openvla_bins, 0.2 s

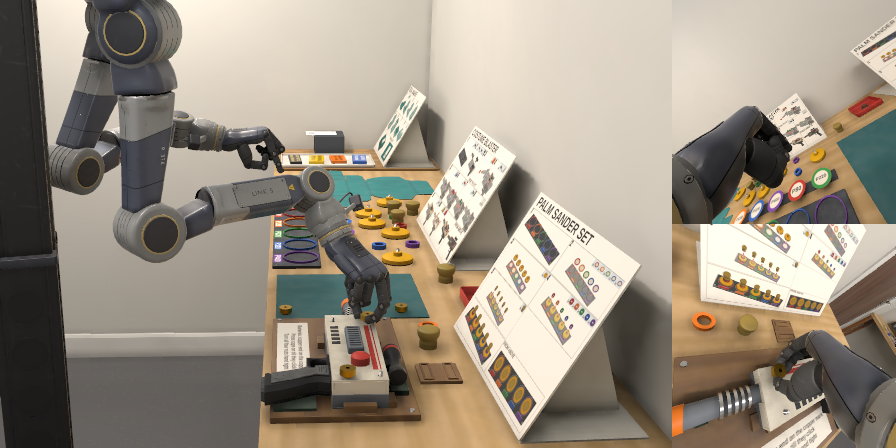R 52 156 1485, -2 96 27, 80 18 -57, 15, tips 15 32 124, 23 64 125, 6 60 124, -10 43 56, -22 42 51. L -127 -123 1885, 64 73 24, -77 62 14, 0, tips 21 -44 80, 17 -48 125, 6 -44 74, -10 -40 66, -22 -39 59. Base. Camera 614, 1 -96 -27

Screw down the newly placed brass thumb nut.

128 128 128 128 130 129 0 128 127 129 128 128 128 128 129 128 128 128 128 128 128 128 128 128 128 128 128 128 0 128 128 128 128 128 128 128 128 128 128 128 128 128 128 128 128 128 128
